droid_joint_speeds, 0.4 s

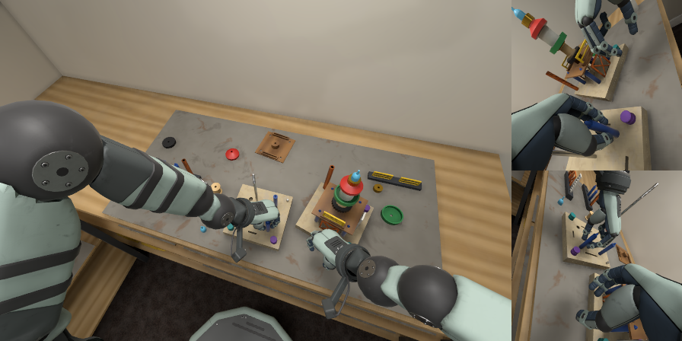R joints 130 55 45 139 35 13 -61, 390 -144 92, 0 0 -100, 71 71 0, 32, tips 13 17 105, 20 62 105, 5 62 105, -8 34 55. L joints 139 -9 20 123 -10 19 -26, 431 -2 69, 2 -1 -100, -71 71 -2, 8, tips 13 -27 104, 20 -50 106, 5 -47 105, -8 -37 47. Torso joints 680. Base. Camera 219 -87 675, 50 23 -83, 32 -94 -7

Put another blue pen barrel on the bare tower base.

[0.00, 0.00, 0.00, 0.00, 0.00, 0.00, 0.00, 0.60, 0.000, 0.000, 0.000, 0.000, 0.000, 0.000, 0.000, 0.000, 0.000, 0.000, 0.000, 0.000, 0.00, 0.00, 0.00, 0.00, 0.00, 0.00, 0.00, 0.70, 0.000, 0.009, 0.000, 0.000, -0.015, 0.000, 0.000, -0.020, 0.000, 0.000, 0.007, 0.020, 0.000, 0.000, 0.000, 0.000]
